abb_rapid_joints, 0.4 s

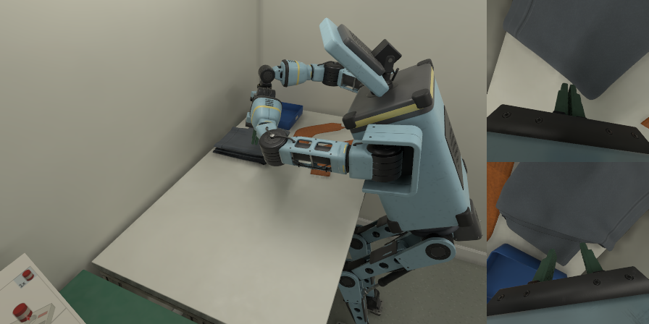R joints 121 33 -90 65 93 -83 -110, 663 -248 114, 10 11 -99, 61 78 15, 46. L joints 110 2 -74 71 64 -101 -3, 589 -16 108, 19 8 -98, -90 -39 -21, 3. Torso joints 372. Base. Camera 67 1147 839, 37 -75 -55, -90 -43 -2
T_ROB_R: MoveAbsJ [121.0,33.0,-89.6,65.1,92.8,-83.3,-109.9], vmax, fine, tool0;
T_ROB_R: g_MoveTo 45.7;
T_ROB_L: MoveAbsJ [110.3,1.6,-73.9,70.7,63.6,-101.1,-2.7], vmax, fine, tool0;
T_ROB_L: g_MoveTo 3.3;
Set_torso [372.2];
Set_base [0.0,0.0,0.0];

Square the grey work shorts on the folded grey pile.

T_ROB_R: MoveAbsJ [122.1,32.8,-91.7,66.6,92.9,-89.7,-120.6], vmax, fine, tool0;
T_ROB_R: g_MoveTo 48.7;
T_ROB_L: MoveAbsJ [109.0,4.5,-74.4,76.7,73.2,-102.7,7.6], vmax, fine, tool0;
T_ROB_L: g_MoveTo 6.6;
Set_base [0.0,0.1,0.0];
